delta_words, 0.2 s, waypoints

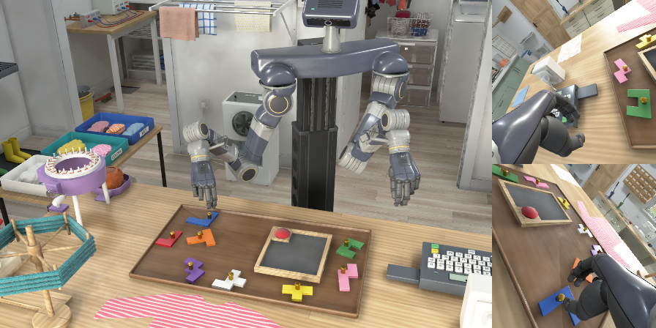R -147 917 1508, 0 100 0, 22 0 -98, 26, tips 15 27 124, 24 68 125, 6 68 125, -10 40 65, -21 39 59. L 427 841 1373, 0 100 0, -11 0 99, 26, tips 15 -26 124, 23 -68 125, 6 -68 125, -10 -40 66, -21 -39 59. Base. Camera 999, -1 46 89, 100 3 0

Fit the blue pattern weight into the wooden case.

R left 3 down 17 away 3 tipaway 0 open 2t500498500i500501500m500501500r500500501l500500500 L right 3 down 8 away 5 tipaway 0 open 2t500502500i500499500m500499500r500500500l500500500 B500500500
